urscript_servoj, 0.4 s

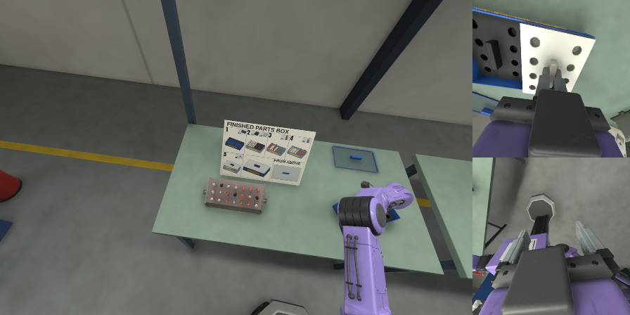R joints 170 41 55 88 34 -159 112, 353 -235 1441, 0 0 -100, 0 -100 0, 94. L joints 114 51 36 81 -48 -70 -71, 547 408 937, 0 1 -100, -96 28 1, 12. Torso joints 834. Base. Camera -107 539 1795, 33 41 -85, 83 -56 5
servoj([2.9651, 0.7096, 0.9619, 1.5400, 0.5997, -2.7667, 1.9464]) # right
rq_move(0) # right
servoj([1.9886, 0.8937, 0.6235, 1.4094, -0.8320, -1.2247, -1.2336]) # left
rq_move(224) # left
set_torso([0.834])
set_base([0.000, 0.000, 0.0000])

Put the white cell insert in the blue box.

servoj([2.9658, 0.7103, 0.9617, 1.5408, 0.5999, -2.7667, 1.9467]) # right
servoj([1.9624, 0.8880, 0.6217, 1.4021, -0.8440, -1.1934, -1.2433]) # left
rq_move(255) # left
set_base([0.000, 0.000, 0.0004])
